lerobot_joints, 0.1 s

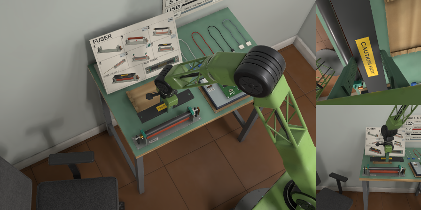R joints -12 32 111 0 37 -62, 764 147 100, 0 0 -100, 96 -27 0, 51. Torso joints 591. Camera 245 760 1680, 31 -33 -89, -70 -71 2
{"j1.pos": -11.8, "j2.pos": 32.0, "j3.pos": 111.1, "j4.pos": -0.1, "j5.pos": 36.7, "j6.pos": -62.2, "grip.pos": 49, "t1.pos": 590.9}

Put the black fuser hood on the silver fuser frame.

{"j1.pos": -14.4, "j2.pos": 29.8, "j3.pos": 113.8, "j4.pos": -0.1, "j5.pos": 36.5, "j6.pos": -59.1, "grip.pos": 40, "t1.pos": 590.6}
